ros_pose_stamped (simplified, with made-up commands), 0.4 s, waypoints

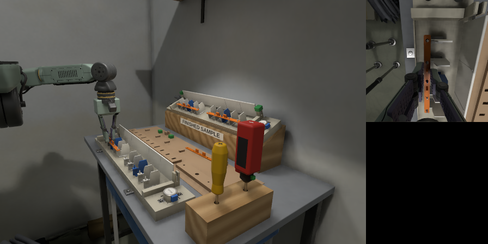R 540 121 64, 0 0 -100, 100 -8 0, 12. Base. Camera 276 -690 339, 59 76 -26, 79 -61 1
pose: {position: {x: 0.5402, y: 0.1210, z: 0.0641}, orientation: {x: -0.733, y: -0.680, z: -0.002, w: 0.001}}
gripper: {position: 0.0120}
base: {forward: 0.0000, left: 0.0000, turn_left: 0.000}

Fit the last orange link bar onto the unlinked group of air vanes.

pose: {position: {x: 0.5553, y: 0.1089, z: 0.0966}, orientation: {x: -0.733, y: -0.680, z: -0.002, w: 0.001}}
base: {forward: 0.0001, left: -0.0001, turn_left: 0.000}
